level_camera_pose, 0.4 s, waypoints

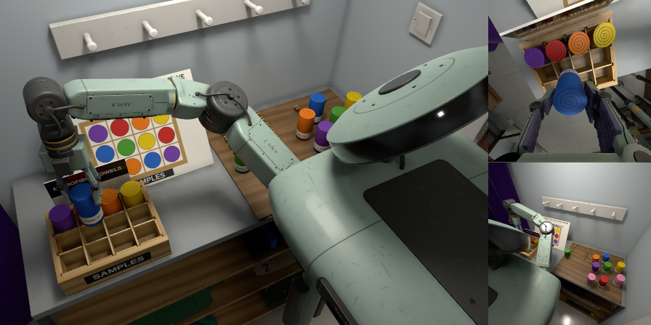R -346 701 553, 3 99 -10, 99 -2 17, 50. Base. Camera 1709, 2 73 69, 100 -2 0
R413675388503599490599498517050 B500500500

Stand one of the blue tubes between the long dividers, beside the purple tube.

R396677382501599490599500513042
